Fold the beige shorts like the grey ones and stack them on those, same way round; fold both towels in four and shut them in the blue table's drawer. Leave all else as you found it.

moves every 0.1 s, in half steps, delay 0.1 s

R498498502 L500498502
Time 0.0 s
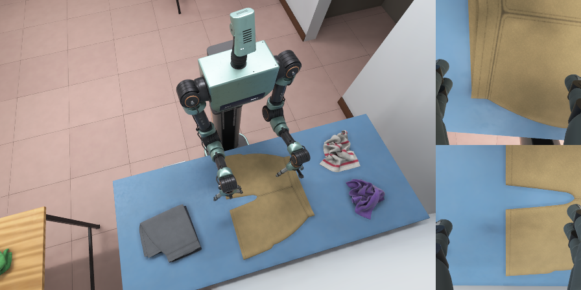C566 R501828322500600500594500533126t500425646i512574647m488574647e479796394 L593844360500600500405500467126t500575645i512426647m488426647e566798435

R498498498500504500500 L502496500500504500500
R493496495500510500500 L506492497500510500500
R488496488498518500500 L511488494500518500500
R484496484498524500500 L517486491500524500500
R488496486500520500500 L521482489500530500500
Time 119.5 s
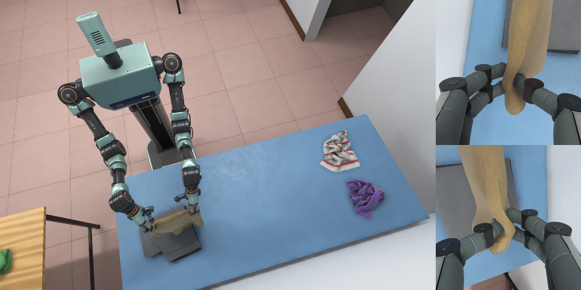C566 R408800277537587468522458412001t500488643i512505647m488506645e353775364 L454800295494587451458542580003t500512642i512492646m488493646e437775396

B512456510
B511459510
B510463509
B508468507
B507473506
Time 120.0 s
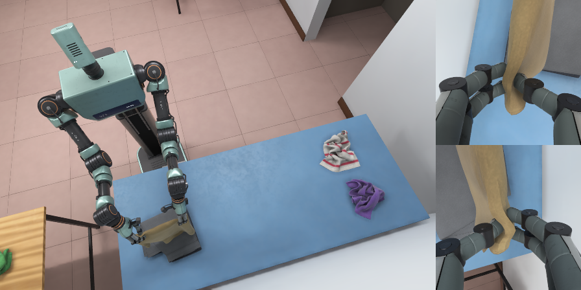C566 R397800266538587469524458412001t500488643i512505647m488506645e341775353 L443800286495587451455542579003t500512642i512492646m488493646e424775388

B506476505
B505481505
B503486503
B502492502
hold
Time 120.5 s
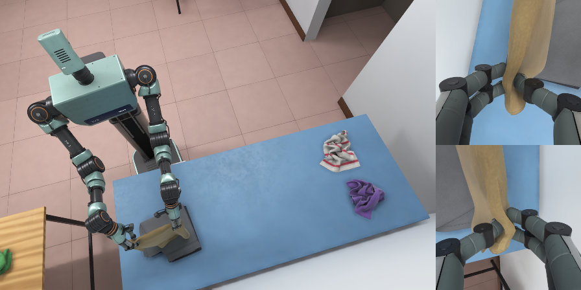C566 R391800260539587470526458413001t500488643i512505647m488506645e333775345 L437800280496587451454542578003t500513642i512492646m488493646e415775381

hold
hold
hold
hold
hold
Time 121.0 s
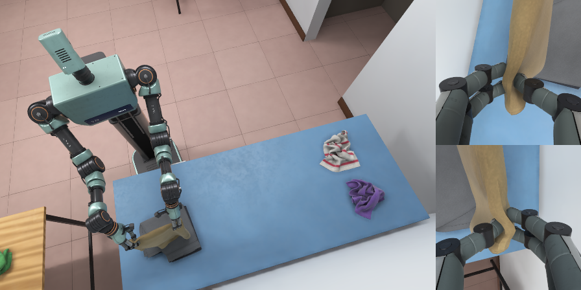C566 R392800261538587470526458413001t500488643i512505647m488506645e333775345 L437800281496587451454542578003t500512642i512492646m488493646e415775381

hold
hold
hold
hold
hold
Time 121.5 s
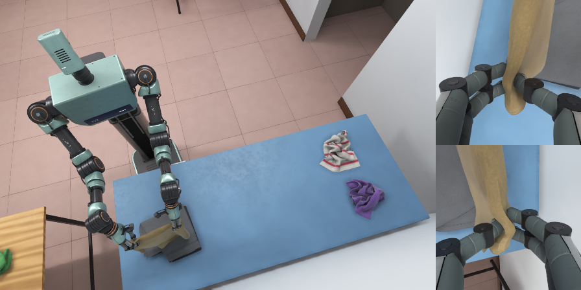C566 R392800261539587470526458413001t500488643i512505647m488506645e333775345 L437800281496587451454542578003t500512642i512492646m488493646e415775381

hold
hold
hold
hold
hold
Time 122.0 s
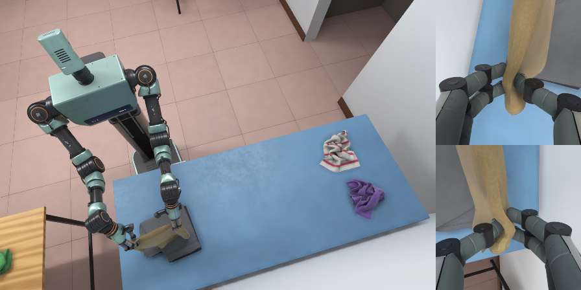C566 R392800261539587470526458413001t500488643i512505647m488506645e333775345 L437800281496587451454542578003t500512642i512492646m488493646e415775381

hold
hold
hold
hold
hold
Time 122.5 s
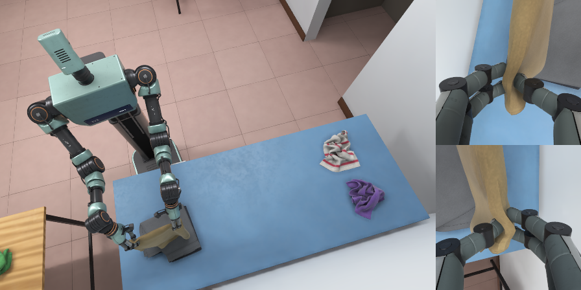C566 R392800261539587470526458413001t500488643i512505647m488506645e333775345 L437800281496587451454542578003t500513642i512492646m488493646e415775381

hold
hold
hold
hold
hold
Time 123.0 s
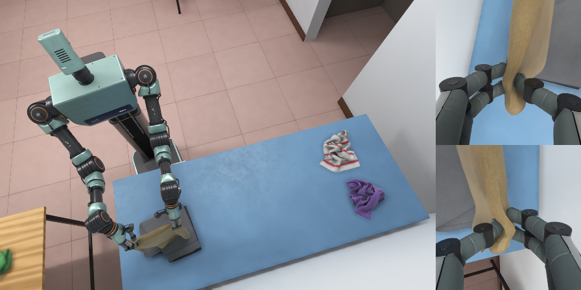C566 R392800261539587470526458413001t500488643i512505647m488506645e333775345 L437800281496587451454542578003t500513642i512492646m488493646e415775381

hold
hold
hold
hold
hold
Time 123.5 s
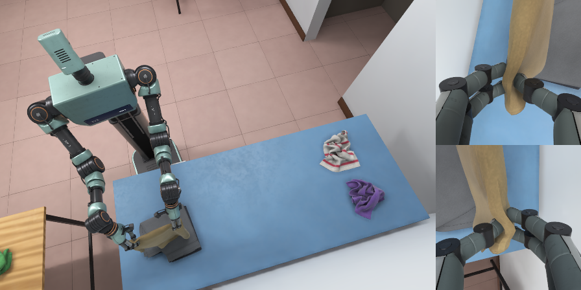C566 R392800261539587470526458413001t500488643i512505647m488506645e333775345 L437800281496587451454542578003t500513642i512492646m488493646e415775381

R503498495498500498500 L503498495498500500500
R508498489495500497500 L508498489496498499500
R513498480493502497500 L514498482492498499500
R516498473491502495500 L517498475490496497500
R518500471491502493500 L520500473490496497500
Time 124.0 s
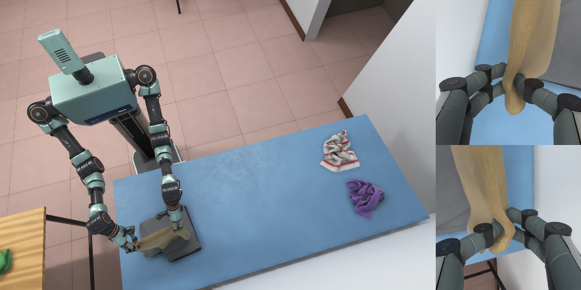C566 R394800257540585467524455414001t500488643i512505647m488506645e334774344 L439801277497585448453545576003t500512642i512492646m488493646e416774381

R518500471489502494500 L520500471488496498500
R516502473489502494500 L518502473488496498500
R515502476489502492500 L515504478488496498500
R513504476489504492500 L513504478488494498500
R509506478489504494500 L511504480488496498500
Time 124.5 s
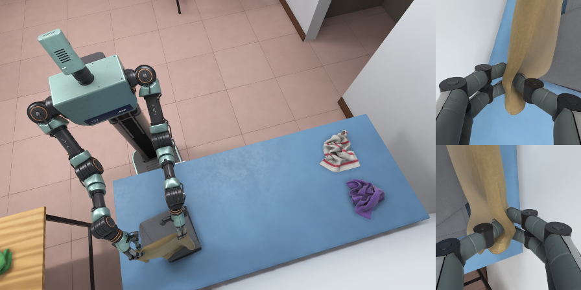C566 R399802249545579458519446418001t500488643i512505647m488507645e334771342 L445802269502579439452554569003t500512642i512492646m488493646e419772379

R509510480491502495500 L509508480490496497500
R507516481491502495500 L507516481490496497500
R506524483491502495500 L504524483492496497500
R502532486491502495500 L504532487491498495500
R501536492493502497500 L501536494493498497500
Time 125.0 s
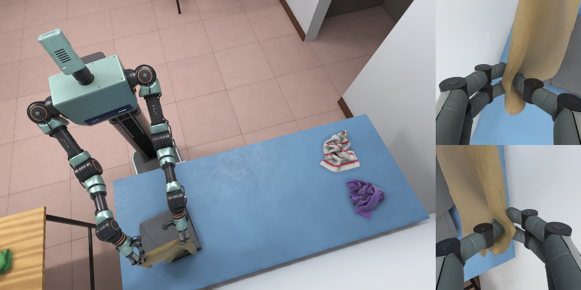C566 R402807243547574452515440422001t500488643i512505647m488507645e334770341 L447807264505574433451560563003t500512642i512492646m488493646e419771379

R500536500496502499500t500521489 L500536500496498499500
R499532506 L499532504
R497530508 L497530510
R492522515500498500500 L494522517500502502500
R489514524504498499500 L491512523501502504500
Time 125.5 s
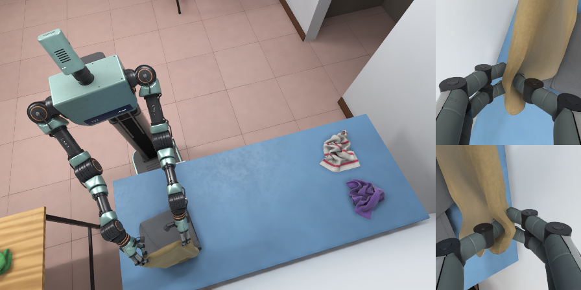C566 R402816243547572450513438423001t500488643i512505647m488507645e333771341 L447816263506573432451562561003t500512642i512492646m488493646e419772380

R485508535506498497500 L486506532503502506500
R481504539506498497500 L484504541503502506500
R480506541506498499500 L482506543503502506500
R483506539506498499500 L482508541503502506500
R485510535506498499500 L485510535505502503500
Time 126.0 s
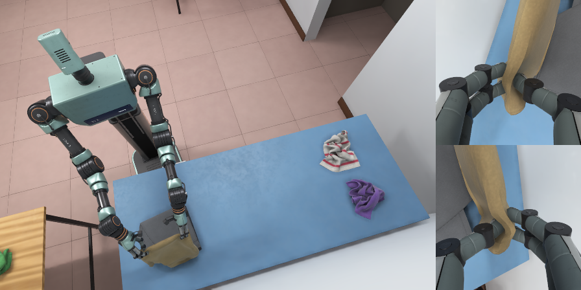C566 R397819252549575455514442420001t500488643i512505647m488507645e330781349 L443819273501574433450558564003t500512642i512492646m488493646e416782387

R486512530504498499500 L486512530505502503500
R486514528504498501500 L486514528505502503500
R486514528504498501500 L488514528503500504500
R489512524504500499500 L489512524503500504500
R492508517504500499500 L492508517
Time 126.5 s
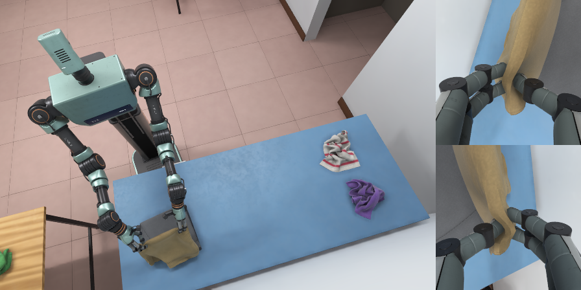C566 R394823259549576458515445418001t500488643i512505647m488507645e328786354 L440823279499577436449554566003t500512642i512492646m488493646e413786392

R495502509 L495502511
hold
hold
hold
hold
hold
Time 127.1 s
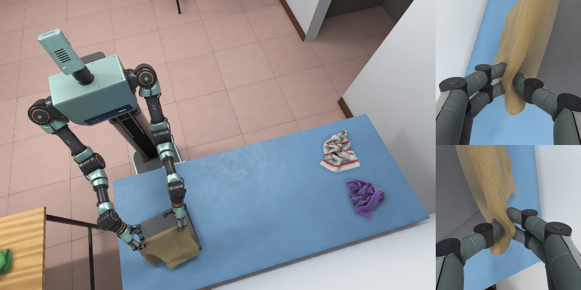C566 R394824260549577459515446417001t500488643i512505647m488507645e328786354 L439824280498577436448554566003t500512642i512492646m488493646e413787393

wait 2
R495502509 L497500507500502502500
R494506513502498500500 L494504513
R491512520 L493510521503502504500
R489514524504498499500 L490514526
R488518528506498499500 L490518528503502504500
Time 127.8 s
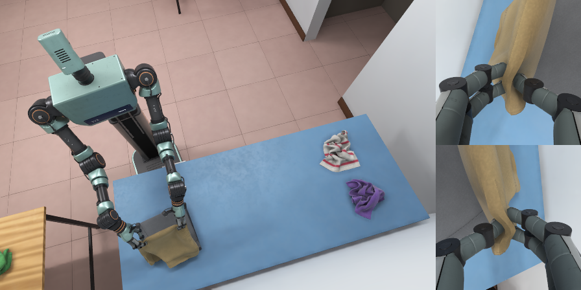C566 R392827263549578461516448416001t500488643i512505647m488507645e326788356 L438826283496578437448552568003t500512642i512492646m488493646e412789395

R486518528506498499500 L488522530503502506500
R486522528506498499500 L488520528503502506500
R488524528504498499500 L488522528505502503500
R488524526504498499500 L490522528505502503500
R488524528506498499500 L490524528
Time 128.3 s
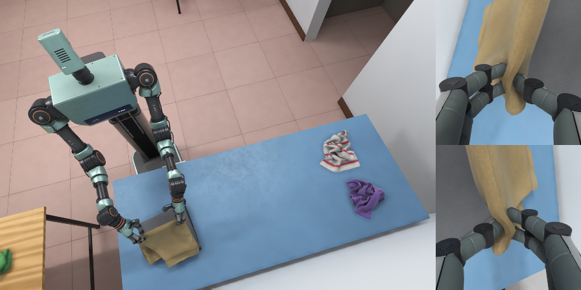C566 R390832269550579465517451414001t500488643i512505647m488507645e324791360 L435832289493579440448549570003t500512642i512492646m488493646e411792399

R488524526506498501500 L490526528503502504500
R487524524504498501500 L490524526503502504500
R487528524504498501500 L490526526505502503500
R489526524504498501500 L489526524505502503500
R489526524504498499500 L489528524505502503500
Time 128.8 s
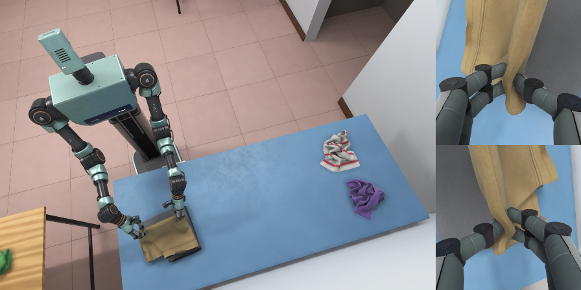C566 R387840275550581470519456412001t500488643i512505647m488507645e321794364 L432840296489581443448544573003t500512642i512492646m488493646e410795404

R489528524504498499500 L491528523503502504500
R489528522504498501500 L491528523503502504500
R491528522504498501500 L491528522505502503500
R491530522504498501500 L493528519
R491530520504498501500 L493530519505502503500
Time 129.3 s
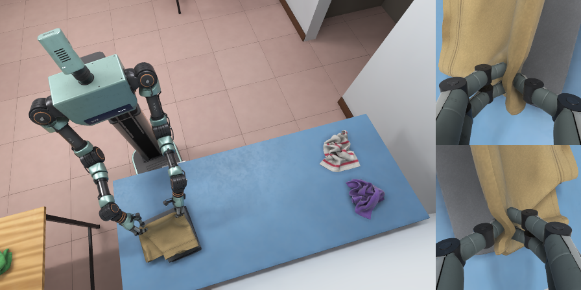C566 R384848281550583474521459411001t500488643i512505647m488506645e319796367 L430848301486583445448541575003t500512642i512492646m488493646e409797408

R492528517504498501500 L493528519
R492526515504498501500 L492524517504502501500
R494520513 L494520515
R495514511502498502500 L495514509502500502500
R497508507 L497508507
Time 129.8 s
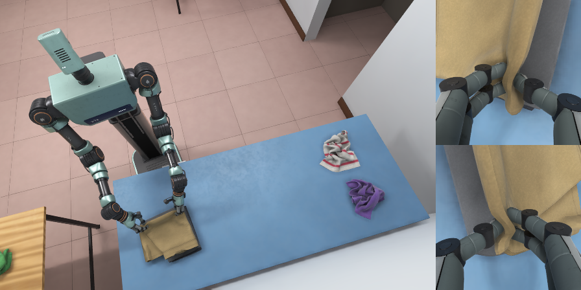C566 R383854284549584477522462410001t500488643i512505647m488506645e318797368 L428854304485584448448538577003t500512642i512492646m488494646e409798409

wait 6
L501496504
hold
hold
hold
R497500505 L499500504
R497504507500500498500 L499504506
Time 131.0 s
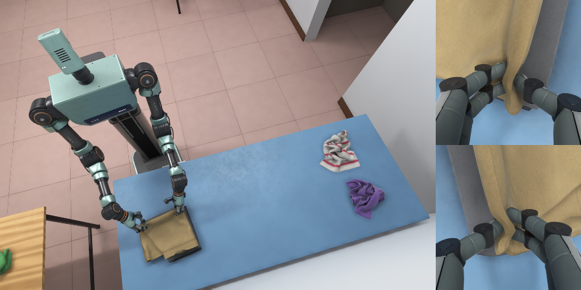C566 R383855284549584478523463410001t500488643i512505647m488506645e318797368 L428855305484584448448537577003t500512642i512492646m488494646e409798409

R495508509 L497508508498500500500
R495508509500500498500 L495508511
R494510511 L494510513498500502500
R494510513498502498500 L494508513498500502500
R494510515497502496500 L496510515498500500500
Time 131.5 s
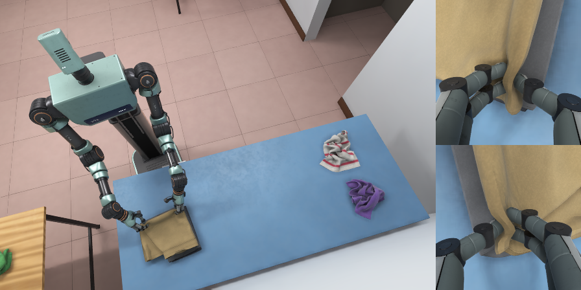C566 R382857286550584477523462410001t500488643i512505647m488507645e317798370 L427857306484583447447538576003t500512642i512492646m488493646e408799411

R494506515 L496508515496498501500
R494504511498500498500 L496506513
R495502509 L495502509498498498500
R497502507
L499498504500500500500
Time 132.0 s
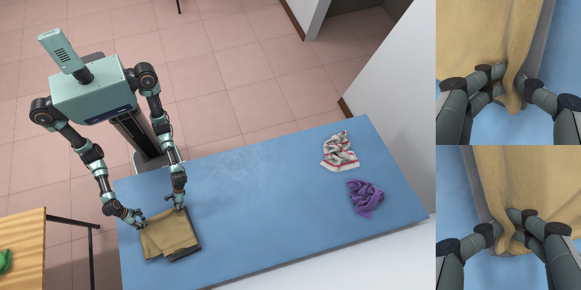C566 R381860288551582475521460411001t500488643i512505647m488507645e316800374 L426860309485582445447540574003t500512642i512492646m488493646e406800415

hold
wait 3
Ri500477487 Lt500479490
Rt500511495i500489493m500494496 Lt500489495i500509494m500508495
R498496502t500490501i500514499m500515501 Lt500510501i500487499m500486500
Rt500475503i500528500m500529502 Lt500525503i500473501m500477501
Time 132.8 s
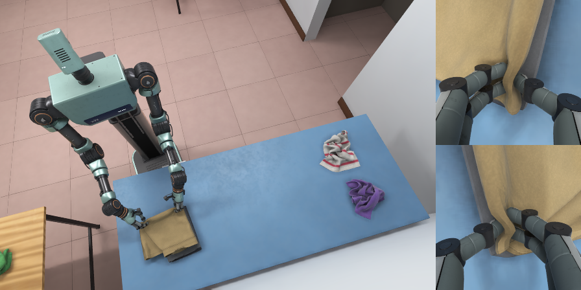C566 R381860289551582475521460411001t500488643i512505647m488507645e316800374 L426860309485582445447540575003t500513643i512492646m488493646e406800415

Rt500472502i500527500m500529502 L498496502t500527503i500472501m500469501
R500496500t500480501i500524500m500520501 Lm500478500
R500494500502500500500t500493500i500512499m500509500 L498494500502502502500t500507500m500489500
Rm500503500 Lt500501500i500497500
hold
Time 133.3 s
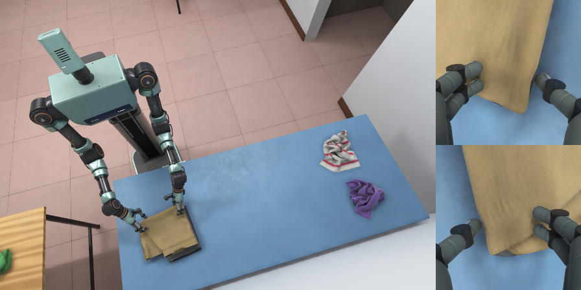C566 R381859289551582476521461411060t500460645i512537647m488537647e316800373 L426859309484583446447539575060t500540646i512463647m488463647e407800415

R500496502500500502500 L501498504
R500494502 L500496502
R500494502 L500494502502500500500
R498496502502498500500
R498496502
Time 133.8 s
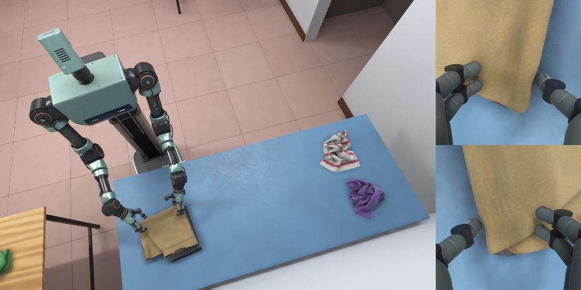C566 R381859289551583477522462410061t500460645i512538646m488538647e316799373 L426859309484583447447538576060t500539646i512462647m488462647e407800414

R498496500
R500496500 L498496502500502500500
hold
R500496502
hold
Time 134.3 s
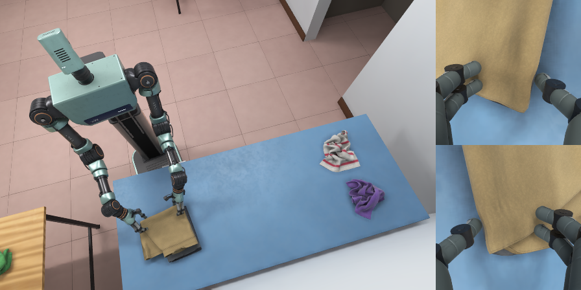C566 R381858288551583478522462410061t500460645i512538646m488538647e316799372 L426858309483583447448538576060t500539646i512462647m488462647e407800414

hold
R498498502
hold
R498496502t500496500i500504500m500505500 L500496502t500504500i500496500m500496500
R498490502500500502500t500488500i500513500m500513500 L500488502502500500500t500513500i500488500m500487500
R498480500t500480500i500520500m500520500 L500480502t500520500i500480500m500480500
R498470500503498504500t500482500i500520500m500520500 L500470502504500499500t500520500i500480500m500479500
R496462501503498504500t500487500 L503462504504502499500
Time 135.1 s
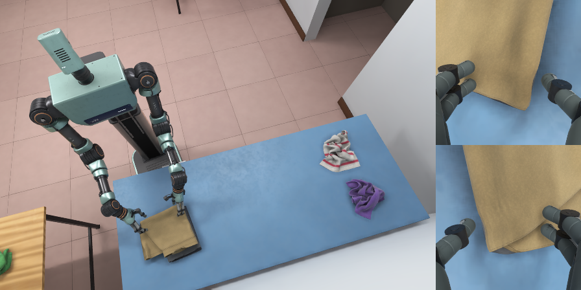C566 R380857288550584478523463410083t500449646i512550647m488550647e316799373 L426857309483584448448537577083t500551646i512451647m488451647e407800414

R494456499503498504500 L505456503504502497500
R492454499501498506500 L507454503506502497500
R492452497501500506500 L507452503504500497500
R493456495499500504500 L508454501503500495500
R493456491497500505500 L510456501503500495500
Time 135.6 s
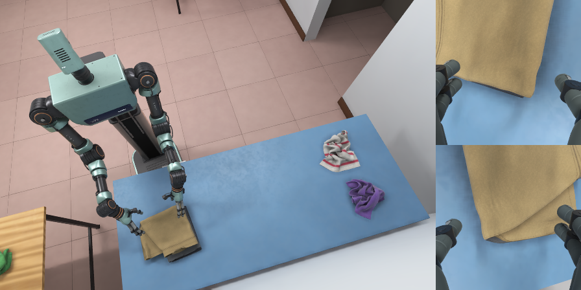C566 R379846288547586480525465410109t500437646i512562646m488562647e317799372 L428846310484586452449535579109t500563646i512438647m488437647e407799412

R492456489497500505500 L514454498501500496500
R492456485499500506500 L518456497501500494500
R491456483499500506500 L520456495501500494500
R491456481499500504500 L519458493503500495500
R491458479497500505500 L521460491503500495500
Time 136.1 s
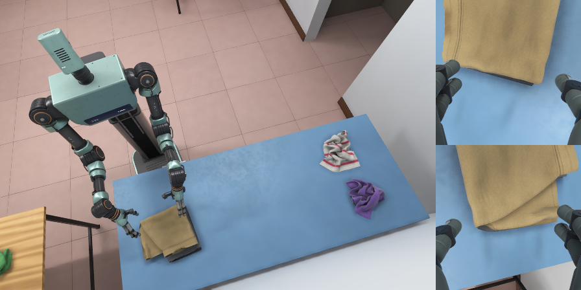C566 R377835284543588478527465410109t500436646i512562646m488562647e319797368 L432835309488588453451536579109t500564646i512438647m488437647e408797409

R491460477497500505500 L523460491501500496500
R491464477499500504500 L523464493501500496500
R491472483499500504500 L519470493501500496500
R494478487 L515478494
L506488499
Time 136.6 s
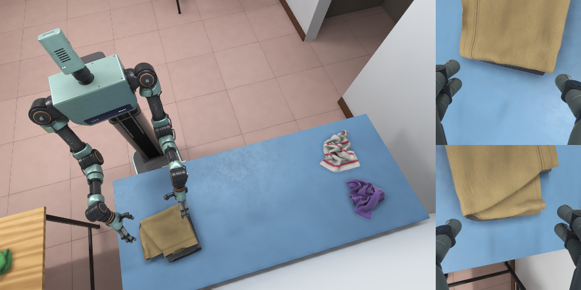C566 R375826278539589476529464411109t500436646i512562646m488562647e320794362 L438826306492589455452536580109t500564646i512438647m488437647e413794403

R498494498
hold
hold
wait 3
L498500500
hold
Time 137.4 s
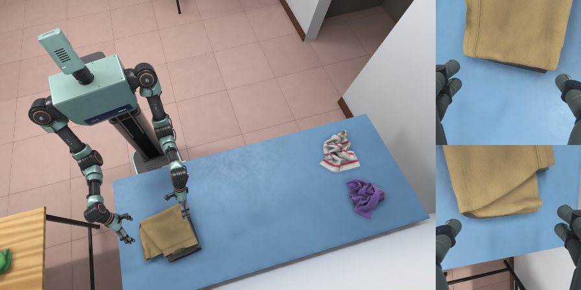C566 R375825277539589476529464411109t500436646i512562646m488562647e320793361 L439825306492589455452536580109t500564646i512438647m488437647e413794403

hold
hold
B499501500
B496505499
B491510498
B485515497
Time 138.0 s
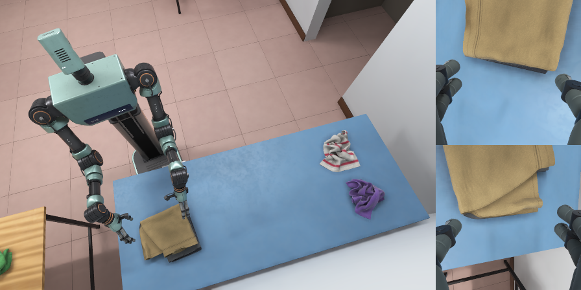C566 R375825277539589476528464411109t500436646i512562646m488562647e320794362 L439825306492589455452536580109t500564646i512438647m488437647e414794404

L503496510 B480520496
B476526495
B472530494
B468535493
B464538492
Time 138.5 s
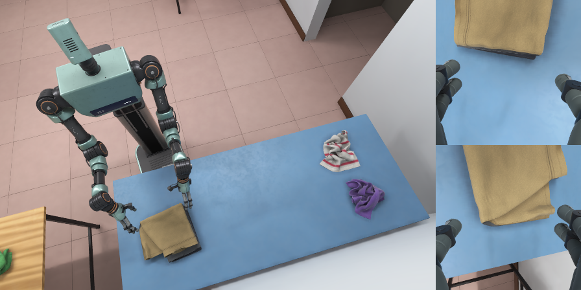C566 R379825293539589476527464411109t500436646i512562646m488562647e326794381 L443825321491589455454536581109t500564646i512438647m488437647e421794421

B461543492
B457546491
B454549491
B452550490
B450553490
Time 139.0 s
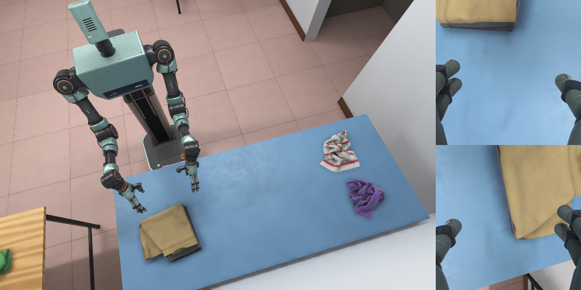C566 R386825318538589474524464410109t500436646i512562646m488562647e335794405 L451825344490589456456536582109t500564646i512438647m488437647e431794442

B449556489
B449556489
B447557489
B447557489
B448556489
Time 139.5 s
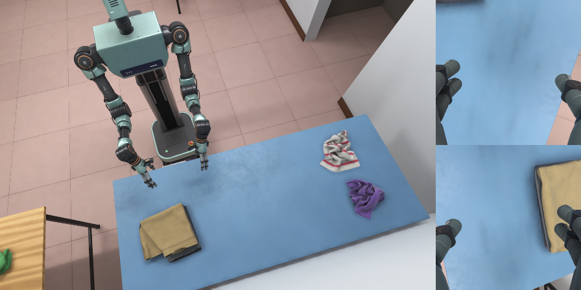C566 R399825355537589473521464409109t500436646i512562646m488562647e353794447 L465825378488589456459536584109t500564646i512438647m488437647e450794481

B450555489
B451553489
B453550490
B456547491
B459544492
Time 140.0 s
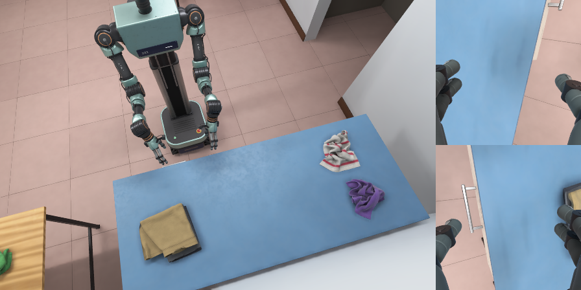C566 R411825388535589471517464408109t500436646i512562646m488562647e368793480 L478825408486589456463536585109t500564646i512438647m488437647e467794510

B462541492
B465537492
B468534493
B473529494
B478524496
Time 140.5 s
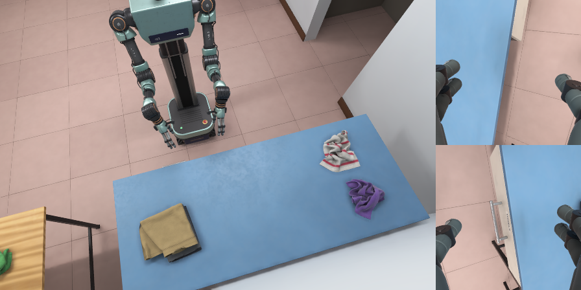C566 R419825409535589471515464408109t500436646i512562646m488562647e378793500 L487825427485589457465536586109t500564646i512438647m488437647e477794527

B482519496
B487513497
B492508498
hold
hold
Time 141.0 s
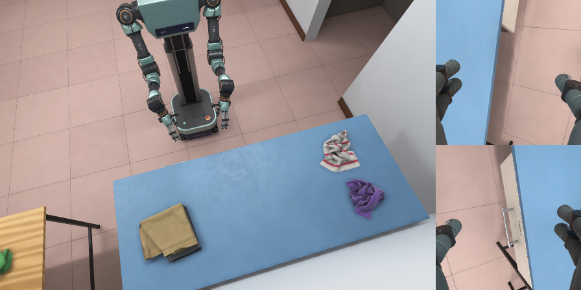C566 R424825419534589470514464408109t500436646i512562646m488562647e383793511 L492825437484589457466536587109t500564646i512438647m488437647e483794537

hold
hold
hold
hold
hold
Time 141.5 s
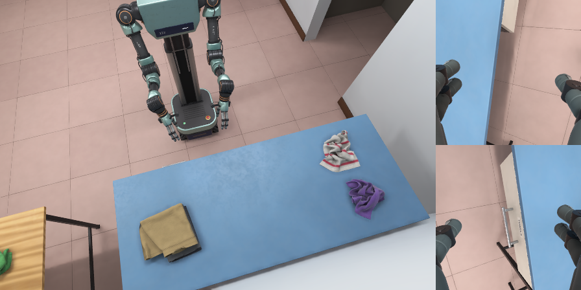C566 R424825419535589470514464408109t500436646i512562646m488562647e383794511 L492825437485589457466536587109t500564646i512438647m488437647e483794537

hold
hold
hold
hold
R501502504 L501502504
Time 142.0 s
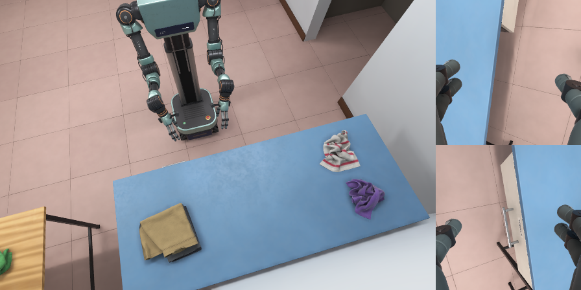C566 R424825419534589470514464408109t500436646i512562646m488562647e383793511 L492825437485589457466536587109t500564646i512438647m488437647e483794537

R499512504e500512498 L499512504e502512498
R498526502e499528496 L498526502e501528496
R498538500e499540496 L498538502e501540496
R500550500e500544498 L500550500e502544498
R500552502e500544500 L500552502e502544500
